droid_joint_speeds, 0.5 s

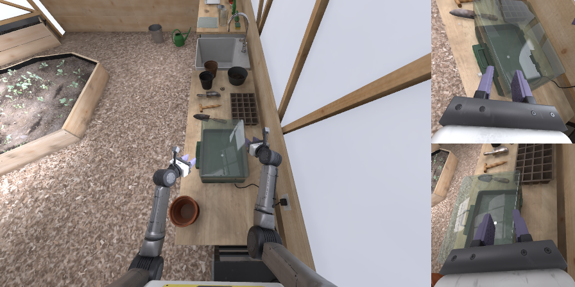R joints 9 -10 11 94 22 -56 148, 579 -184 308, 77 30 -57, 28 -95 -14, 36. L joints -6 1 -4 107 32 -54 152, 474 140 290, 68 -46 -57, -47 -87 15, 36. Torso joints 757. Base. Head 1 64. Camera 222 1 1005, 44 1 -90, 2 -100 0

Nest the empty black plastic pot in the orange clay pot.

[0.00, 0.00, 0.00, 0.00, 0.00, 0.00, 0.00, 0.61, 0.00, 0.00, 0.00, 0.00, 0.00, 0.00, 0.00, 0.62, 0.000, 0.213, 0.003, 0.094, 0.00, 0.00]
